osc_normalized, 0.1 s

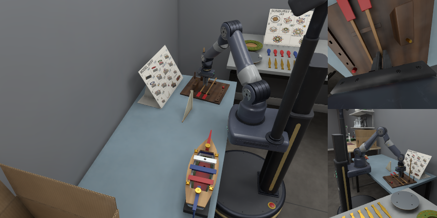R 361 -393 787, 0 1 -100, 98 -22 0, 7. Base. Camera 234 1110 1788, 23 -74 -64, -97 -26 -4

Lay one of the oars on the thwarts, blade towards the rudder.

[-0.019, 0.106, 0.084, 0.000, 0.000, 0.007, 0.99, 0.000, 0.000, 0.000]
